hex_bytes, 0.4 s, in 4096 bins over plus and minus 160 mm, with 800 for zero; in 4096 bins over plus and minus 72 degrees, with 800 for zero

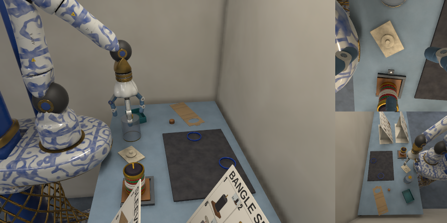R -159 477 805, 1 100 -2, 95 -2 -30, 102, tips 0 -59 147, 51 30 147, -51 30 147. Base. Camera 673, -1 50 87, 100 2 0

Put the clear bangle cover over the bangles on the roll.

C435C38307FC80C80145C800800800800800800800800800800800800
